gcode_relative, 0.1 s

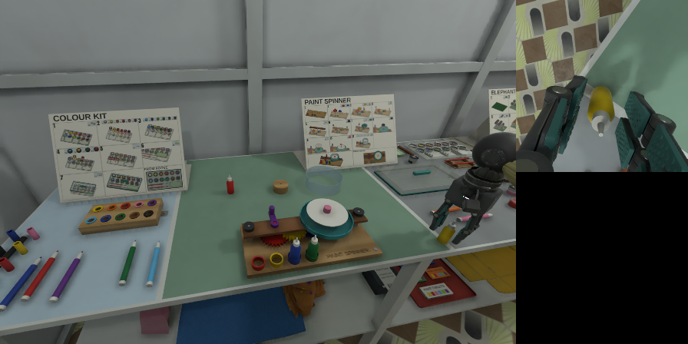R 442 -617 850, 0 0 -100, 95 30 0, 43. Base. Camera 137 -20 1305, 82 -18 -54, -21 -98 0

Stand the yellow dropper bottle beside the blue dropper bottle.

G4 P0
